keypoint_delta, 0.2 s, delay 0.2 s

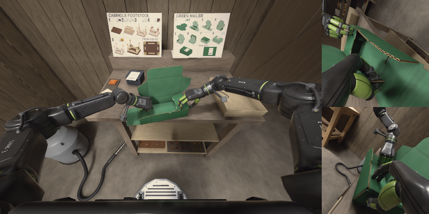R 146 481 422, -34 94 -4, -93 -34 -13, 44, tips 15 18 124, 24 76 125, 6 79 125, -10 41 62, -21 40 56. L -86 530 443, 1 90 44, -100 0 3, 0, tips 13 -33 124, 22 -43 123, 5 -46 122, -10 -44 55, -22 -42 51. Base. Head 0 49. Camera 1409, 0 75 66, 100 0 0

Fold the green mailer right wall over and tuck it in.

R527508503433478491481477498t501507500i500495500m500496500r500500500l500500500 L498512500500502495500502495t507459478i495515491m499512492r500500501l501501500 B500500500 E500499
